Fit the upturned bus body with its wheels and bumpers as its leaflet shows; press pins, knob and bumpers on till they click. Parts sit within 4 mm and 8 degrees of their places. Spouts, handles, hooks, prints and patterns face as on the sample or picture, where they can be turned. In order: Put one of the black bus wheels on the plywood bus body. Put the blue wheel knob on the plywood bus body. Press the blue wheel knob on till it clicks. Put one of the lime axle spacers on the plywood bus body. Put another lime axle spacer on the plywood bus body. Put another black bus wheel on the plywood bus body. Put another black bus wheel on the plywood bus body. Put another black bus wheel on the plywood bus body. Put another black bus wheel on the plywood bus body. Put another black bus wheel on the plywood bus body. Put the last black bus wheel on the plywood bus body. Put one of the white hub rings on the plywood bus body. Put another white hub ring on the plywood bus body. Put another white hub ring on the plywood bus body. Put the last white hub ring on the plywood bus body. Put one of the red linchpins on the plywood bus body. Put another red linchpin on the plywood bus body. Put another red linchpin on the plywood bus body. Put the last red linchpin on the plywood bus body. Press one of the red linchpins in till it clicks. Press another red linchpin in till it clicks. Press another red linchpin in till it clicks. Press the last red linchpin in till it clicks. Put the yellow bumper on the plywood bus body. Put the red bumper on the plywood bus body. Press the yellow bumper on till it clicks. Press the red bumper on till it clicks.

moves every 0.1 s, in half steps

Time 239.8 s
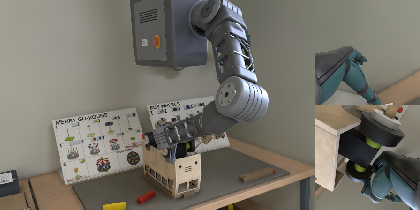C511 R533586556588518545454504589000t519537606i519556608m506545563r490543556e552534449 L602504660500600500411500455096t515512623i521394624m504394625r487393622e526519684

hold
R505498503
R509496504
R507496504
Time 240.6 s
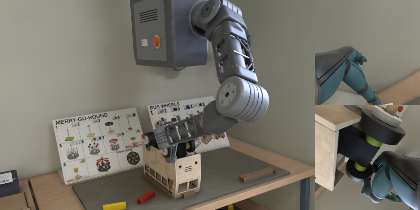C511 R534586556588518545454504589000t519537606i519556608m506545563r490543556e552533449 L602504660500600500411500455096t515512623i521394624m504394625r487393622e526519684

R500506500
R500506500
R500506500
R500506500
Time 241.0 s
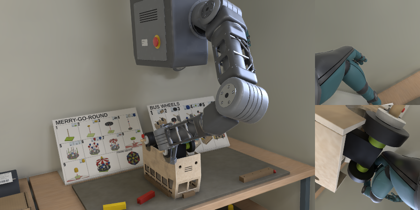C511 R534587556588518545454504589000t519537606i519556608m506545563r490543556e552534450 L602504660500600500411500455096t515512623i521394624m504394625r487393622e526519684

hold
R500502500
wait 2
R500502500
R500506500
R500508500
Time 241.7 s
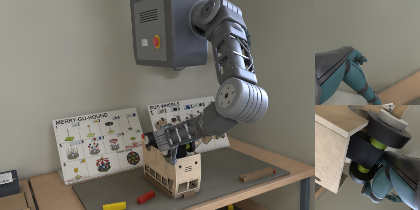C511 R534588556588518545454504589000t519537606i519556608m506545563r490543556e552534450 L602504660500600500411500455096t515512623i521394624m504394625r487393622e526519684

R500508500
R500508500
R500506500
hold
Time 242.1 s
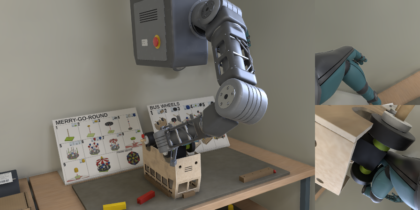C511 R534589557588518545454504589000t518537606i519556608m506545563r490543556e552535450 L602504660500600500411500455096t515512623i521394624m504394625r487393622e526519684

hold
Rt501512494i503487492
R500500498t501500500i500499500
Rt500498500i500502500
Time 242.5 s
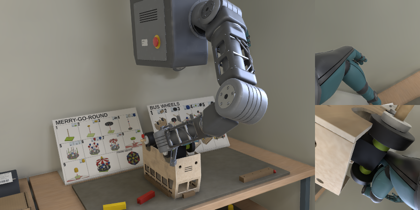C511 R534589556588518545454504589000t519535606i518556609m506545563r490543556e552535450 L602504660500600500411500455096t515512623i521394624m504394625r487393622e526519684

Rt500495501i500504500
R500496500t499493500i499509499m500500502r500499502
R500494500t499492500i499509499m500497505r500499505
Rt499497500i499505500m500499508r500499505
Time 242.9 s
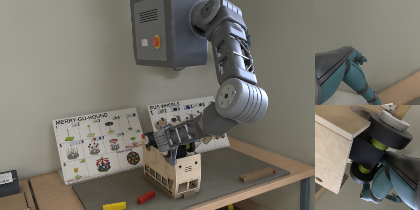C511 R534589556588518545454504589012t518528606i518565608m506543566r490542559e552534450 L602504660500600500411500455096t515512623i521394624m504394625r487393622e526519684

R500498500i500501500r500499505
Rt500502500i500499500m500500506r500499505
Rm500500504r500499504
R500496500t499494500i499506500m500500503r500499503
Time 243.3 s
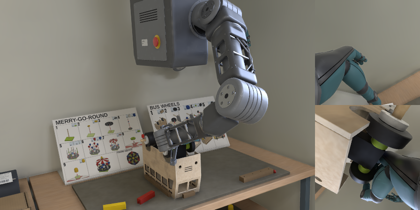C511 R534588556588518545454504589010t518529606i517565608m506543573r490541565e552534450 L602504660500600500411500455096t515512623i521394624m504394625r487393622e526519684

R501474502t499490501i499509500
R507450512497500503500
R525446541493502511500t499495500
R543456575491502520500
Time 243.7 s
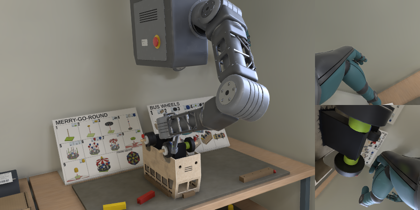C511 R537580562587524543454505589024t517519607i517574608m506544574r490540566e552532448 L602504660500600500411500455096t515512623i521394624m504394625r487393622e526519684

R555470599489502528500
R559482602486500531500e482538537
R558490597486500531500e488548548
R559494591485500533500e503554563
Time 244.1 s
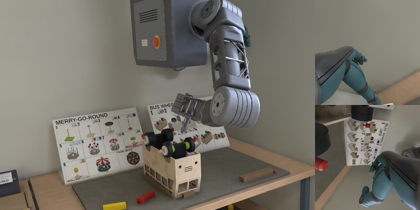C511 R549577582580545539454504589025t516519607i517574608m506544574r490540566e549539455 L602504660500600500411500455096t515512623i521394624m504394625r487393622e526519684

R565496585485502535500e525556572
R573496576484502537500e552556581
R581496564482500539500
R586498551482500539500
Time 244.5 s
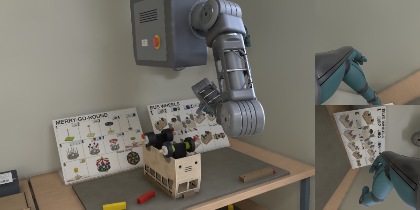C511 R564577596566568532454503589025t516519607i517574608m506544574r490540566e557550470 L602504660500600500411500455096t515512623i521394624m504394625r487393622e526519684

R589508533482500539500
R589522514482502539500
R587538497482502537500
R582550488484502537500
